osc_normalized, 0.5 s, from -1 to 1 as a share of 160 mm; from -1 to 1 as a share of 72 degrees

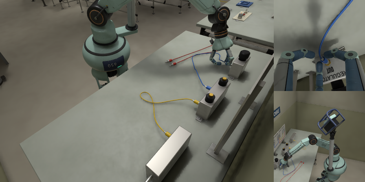R 478 495 889, 42 10 -90, 60 72 35, 26, tips 0 -21 132, 18 11 133, -18 11 132. Camera 941 -205 1430, -66 26 -71, 42 90 -6

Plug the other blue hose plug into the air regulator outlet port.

[0.000, 0.000, 0.000, 0.000, 0.000, 0.000, 0.87, 0.000, 0.055, 0.000, -0.054, -0.031, -0.003, 0.047, -0.024, 0.000]
